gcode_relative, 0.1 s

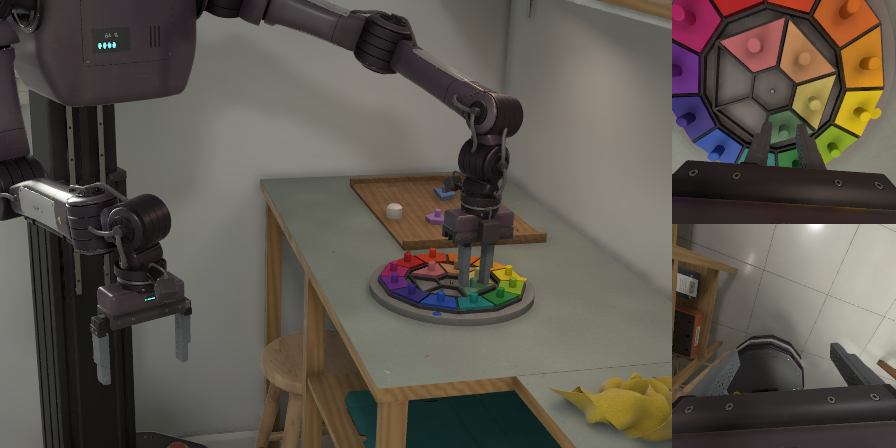R 481 -167 811, 0 0 -100, 0 -100 0, 110. L 535 431 822, 0 0 -100, 29 96 0, 29. Base. Camera 1632 -748 1465, -74 59 -33, 61 79 3

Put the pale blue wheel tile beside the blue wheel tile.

T2 G91 G1 X-5.6 Y4.6 Z8.8 A0.0 B0.1 C-0.3 S28.6
